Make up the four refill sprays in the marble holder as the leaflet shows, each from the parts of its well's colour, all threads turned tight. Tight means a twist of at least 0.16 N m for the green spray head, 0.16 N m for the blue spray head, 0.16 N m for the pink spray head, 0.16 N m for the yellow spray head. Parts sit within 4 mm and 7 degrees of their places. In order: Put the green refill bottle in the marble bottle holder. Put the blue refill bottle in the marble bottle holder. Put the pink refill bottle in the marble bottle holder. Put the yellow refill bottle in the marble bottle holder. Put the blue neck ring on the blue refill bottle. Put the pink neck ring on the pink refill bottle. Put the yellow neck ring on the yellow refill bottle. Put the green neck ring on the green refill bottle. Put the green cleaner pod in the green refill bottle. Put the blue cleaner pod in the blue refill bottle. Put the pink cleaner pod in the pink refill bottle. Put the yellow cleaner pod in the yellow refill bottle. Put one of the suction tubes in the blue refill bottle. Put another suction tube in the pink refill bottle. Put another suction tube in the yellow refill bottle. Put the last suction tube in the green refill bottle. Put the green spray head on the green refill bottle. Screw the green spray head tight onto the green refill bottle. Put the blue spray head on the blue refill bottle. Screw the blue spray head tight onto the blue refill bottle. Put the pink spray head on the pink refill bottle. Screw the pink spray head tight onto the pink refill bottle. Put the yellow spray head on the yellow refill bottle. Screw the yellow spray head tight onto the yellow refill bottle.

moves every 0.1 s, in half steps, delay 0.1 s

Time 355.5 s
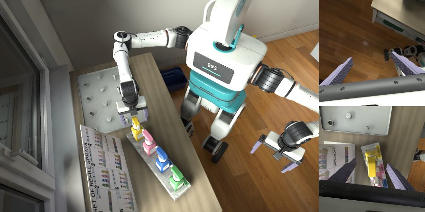C556 R469740383500600500593500537100e455674458 L617732328500600500422500563128e684687355

R500500500500392500500
R500502500500392500500
R500500500500390500500
R500500500500390500500
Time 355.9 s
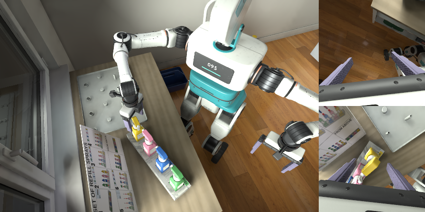C556 R469740383500600500525500597100e455675458 L617732328500600500422500563128e684687355

R500500500500392500500e500500500
R500500500500392500500
R500500500501390502500
R500500500501390502500
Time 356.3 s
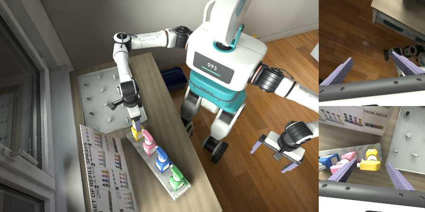C556 R469740383500600500454500589100e455676458 L617732328500600500422500563128e684687355

R500500500500392500500
R500500500500392500500
R500500500500398500500e500498503
R500500500500436500500
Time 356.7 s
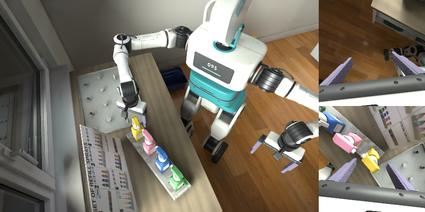C556 R469740383500600500403500526100e455677457 L617732328500600500422500563128e684687355

hold
hold
hold
R500500500500500500460
